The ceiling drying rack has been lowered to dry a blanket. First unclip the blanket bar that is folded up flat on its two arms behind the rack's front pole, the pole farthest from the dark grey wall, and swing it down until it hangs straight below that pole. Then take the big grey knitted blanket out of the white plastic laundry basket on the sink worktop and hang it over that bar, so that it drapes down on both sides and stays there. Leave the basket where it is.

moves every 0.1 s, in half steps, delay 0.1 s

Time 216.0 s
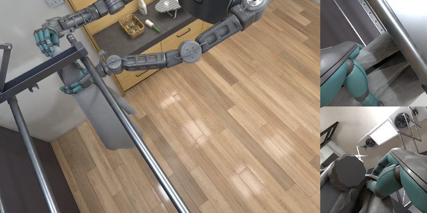C566 R385630369536517408506401484000t522543621i520563623m504545625r489542619e421667480 L377671369403500523523500597096t515528613i521384618m504383620r487383616e518674396

Lt500498501i500506503m500506503r500506503
Lt500497502i500506503m500506503r500507503
Lt500495503i500505503m500505503r500506502
Lt500495503i500505502m500505501r500505501
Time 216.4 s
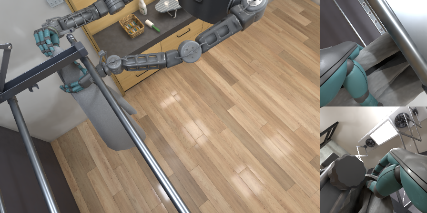C566 R385630369536517408506401484000t523543621i520563623m504545625r489542619e421667480 L377671369403500523523500597096t516526615i521391622m504390624r487391620e518674396

Lt500495503i500505502m500506501r500504501
Lt500495503i500504502r500506500
Lm500505500r500506500
Lt500495503i500503501m500504500r500505500
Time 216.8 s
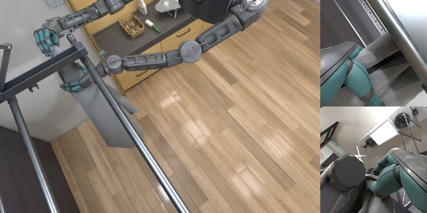C566 R385630369536517408506401484000t523543621i520563623m504545625r489542619e421666480 L377671369403500523523500597096t515520619i521395624m504397625r487396622e518674396

Lt500495503i501504501m500504500r500505500
Lt500494503m500505500r500505500
Lt500492503m500505500r500505500
Li500499499m500505500r500505500
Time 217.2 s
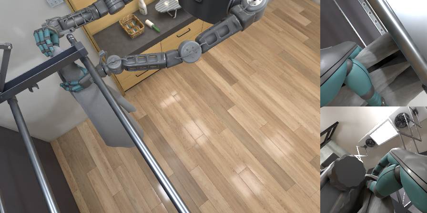C566 R385630369536517408506401484000t523543621i520563623m504545625r489542619e421666480 L377671369403500523523500597096t515516622i521402626m504403625r487404621e518674396

Lt500494502m500505500r500505500
Lm500505500r500505500
Lt500495501i500493498m500505500r500505500
Lt500495501m500505500r500505500
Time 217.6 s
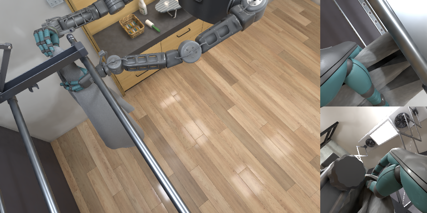C566 R385630369536517408506401484000t523543621i520563623m504545625r489542619e421666480 L377671369403500523523500597090t515511623i521403627m504408625r487410621e518674396

Lt500493501m500505500r500505500
Lt500493500m500505500r500505500
Lm500505500r500505500
Lt500494500m500505500r500505500
